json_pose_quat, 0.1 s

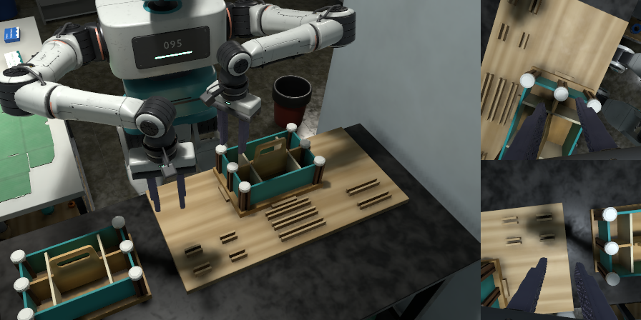R 516 -114 219, 0 0 -100, -17 -99 0, 44. L 377 88 218, 1 0 -100, -81 -58 -1, 48. Base. Camera 1124 -184 986, -64 25 -72, 34 94 2
{"right": {"position": [0.516, -0.114, 0.219], "rotation": [0.000, -0.997, 0.083, -0.001], "gripper": 0.044}, "left": {"position": [0.377, 0.088, 0.218], "rotation": [0.002, -0.889, 0.457, -0.002], "gripper": 0.048}, "base": [0.000, 0.000, 0.000]}

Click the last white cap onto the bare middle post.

{"right": {"position": [0.517, -0.117, 0.217], "rotation": [-0.001, -0.997, 0.083, -0.001]}, "left": {"position": [0.377, 0.087, 0.259], "rotation": [0.003, -0.889, 0.458, 0.000]}}
